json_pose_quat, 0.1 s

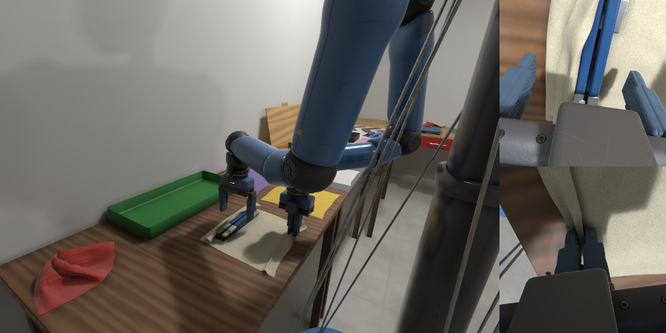R 251 -53 13, 0 0 -100, 100 0 0, 8. L 424 14 51, 0 0 -100, -100 0 0, 94. Base. Camera -2 626 456, 50 -80 -32, -84 -54 4
{"right": {"position": [0.251, -0.053, 0.013], "rotation": [0.003, -0.706, -0.709, 0.000], "gripper": 0.008}, "left": {"position": [0.424, 0.014, 0.051], "rotation": [0.003, -0.708, 0.706, 0.000], "gripper": 0.094}, "base": [0.000, 0.000, 0.000]}

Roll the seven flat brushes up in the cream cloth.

{"right": {"position": [0.251, -0.054, 0.010], "rotation": [0.001, -0.706, -0.708, 0.001], "gripper": 0.007}, "left": {"position": [0.424, 0.014, 0.046]}}
